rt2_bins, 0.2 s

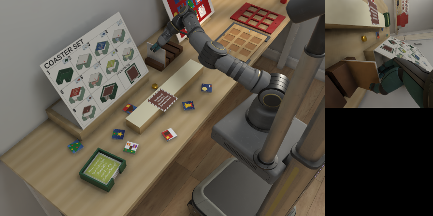R 648 57 112, 56 11 -82, -20 98 -1, 24, tips 13 21 104, 18 58 105, 3 58 105. Base. Camera -264 860 1094, 48 -44 -76, -68 -73 0

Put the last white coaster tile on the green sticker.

0 128 128 128 128 128 128 202 128 131 128 128 124 128 128 125 128 128 128 128
